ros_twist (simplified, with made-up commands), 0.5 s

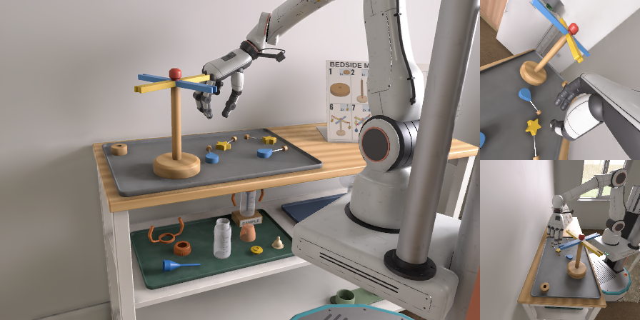R 637 -5 126, 17 4 -98, 33 94 10, 36, tips 21 38 176, 33 96 178, 9 95 178, -14 57 94, -30 56 85. Camera -208 819 431, 62 -69 -36, -73 -68 4

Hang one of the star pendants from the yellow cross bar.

twist: {linear: {x: -0.025, y: -0.030, z: -0.131}, angular: {x: -0.06, y: 0.29, z: 0.08}}
gripper: {position: 0.037}
thumb: {thumb_x: 0.000, thumb_y: 0.000, thumb_z: 0.000}
index: {index_x: 0.000, index_y: 0.000, index_z: 0.000}
middle: {middle_x: 0.000, middle_y: 0.000, middle_z: 0.000}
ring: {ring_x: 0.000, ring_y: 0.000, ring_z: 0.000}
little: {little_x: 0.000, little_y: 0.000, little_z: 0.000}
